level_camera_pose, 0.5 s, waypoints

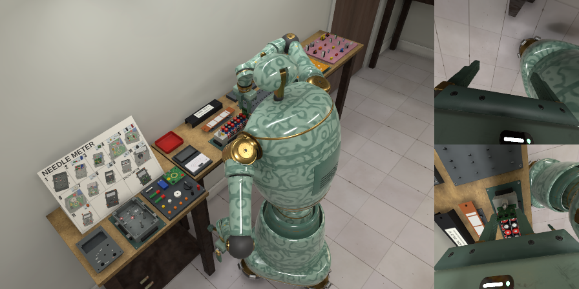R 61 1083 1293, 0 100 0, 71 0 -71, 39. L -51 1486 757, 0 100 0, 70 0 72, 110. Base. Camera 1983, -5 71 70, 100 7 0
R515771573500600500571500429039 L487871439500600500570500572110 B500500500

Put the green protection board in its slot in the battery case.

R516779573500600500571500429033 L487872439
